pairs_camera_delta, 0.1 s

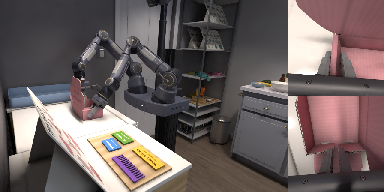R -423 25 1176, 1 98 22, -81 14 -58, 11. L -321 109 1010, -58 80 -17, -59 -26 77, 20. Base. Camera 1271, 5 -96 -27

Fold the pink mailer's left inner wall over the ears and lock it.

R: position x=+1 y=+7 z=+3 rotation rx=+0.5 ry=+0.0 rz=-0.1 grip=+2 | L: position x=+0 y=+7 z=+1 rotation rx=-0.3 ry=-0.2 rz=-1.1 grip=-3 | base forward=+0 left=+0 turn_left=+0.0
